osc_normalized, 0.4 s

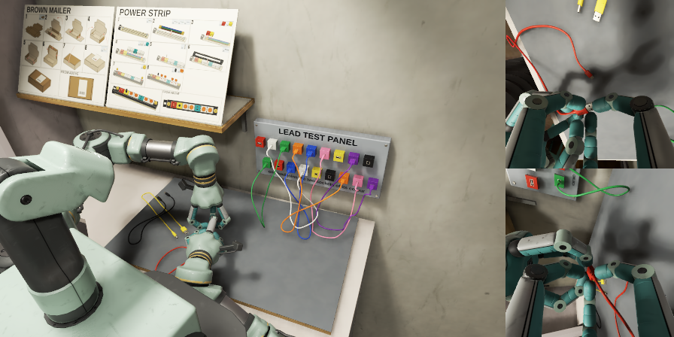R 443 183 116, 82 51 -27, -39 16 -91, 17, tips 0 -17 133, 14 9 133, -14 8 133. L 459 194 110, -7 -5 -100, 85 53 -9, 14, tips 0 13 131, 15 -7 132, -15 -6 132. Base. Camera -52 -350 799, 66 50 -56, 57 -82 -6

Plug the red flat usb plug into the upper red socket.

[-0.007, -0.001, -0.006, -0.023, -0.203, 0.000, 0.79, 0.000, 0.000, 0.000, 0.000, 0.000, 0.000, 0.000, 0.000, 0.000, 0.000, 0.000, 0.000, 0.000, 0.000, 0.000, 1.00, 0.000, -0.009, 0.000, -0.005, 0.007, -0.001, 0.006, 0.006, -0.002, 0.000, 0.000, 0.000]
